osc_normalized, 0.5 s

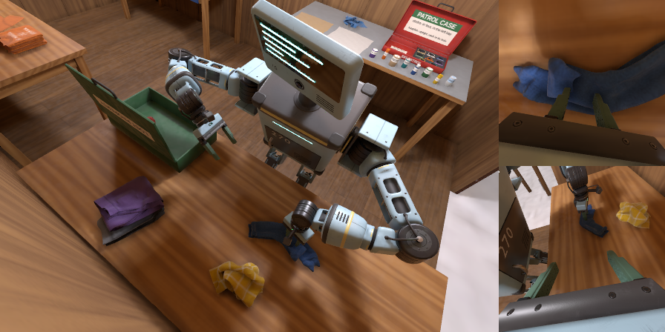R 326 -179 249, -1 77 -64, 100 -1 -3, 91. L 368 209 26, 2 10 -100, -29 -95 -10, 43. Base. Camera 785 160 941, -53 -26 -81, -57 81 11

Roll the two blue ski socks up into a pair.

[0.000, 0.000, 0.000, 0.000, 0.000, 0.000, -0.66, -0.003, 0.009, 0.119, -0.053, 0.009, 0.021, 0.23, 0.000, 0.000, 0.000]
